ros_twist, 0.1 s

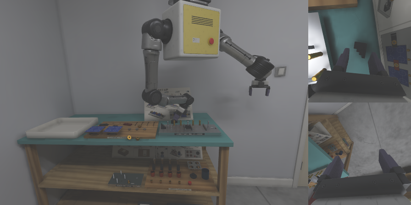R -119 -560 1038, 1 0 -100, -76 -65 -1, 94. L 195 -29 873, 38 32 -87, 64 -77 0, 52. Base. Camera -714 638 1228, 87 -45 -20, -47 -88 -4

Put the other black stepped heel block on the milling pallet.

right_twist: {linear: {x: 0.000, y: 0.000, z: 0.000}, angular: {x: 0.00, y: 0.00, z: 0.00}}
right_gripper: {position: 0.094}
left_twist: {linear: {x: 0.028, y: 0.013, z: -0.050}, angular: {x: 0.00, y: 0.00, z: 0.00}}
left_gripper: {position: 0.052}
cmd_vel: {linear: {x: 0.000, y: 0.000}, angular: {z: 0.00}}
